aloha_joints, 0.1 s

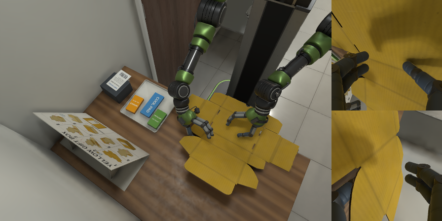R joints -4 16 53 40 -43 -108, 609 -6 83, 29 92 -27, -36 36 86, 63, tips 0 -42 146, 12 38 146, -12 38 146. L joints -19 -11 88 -27 -54 -56, 477 85 33, 46 -46 -76, 25 89 -39, 56, tips 0 35 145, 12 -38 146, -12 -38 146. Torso joints 836. Base. Camera 930 103 979, -34 -32 -88, -55 83 -9
[-0.333, -0.191, 1.537, -0.477, -0.938, -0.977, 0.44, 0.000, 0.035, 0.145, 0.012, -0.038, 0.146, -0.012, -0.038, 0.146, -0.077, 0.271, 0.917, 0.700, -0.746, -1.881, 0.50, 0.000, -0.042, 0.146, 0.012, 0.038, 0.146, -0.012, 0.038, 0.146, 0.836, 0.000, 0.000, 0.000]

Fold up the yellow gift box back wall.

[-0.330, -0.184, 1.517, -0.465, -0.927, -0.982, 0.49, 0.000, 0.041, 0.147, 0.012, -0.038, 0.147, -0.012, -0.038, 0.147, -0.082, 0.123, 1.177, 0.695, -0.737, -1.939, 0.47, 0.000, -0.038, 0.146, 0.012, 0.038, 0.146, -0.012, 0.038, 0.146, 0.835, 0.000, 0.000, 0.000]
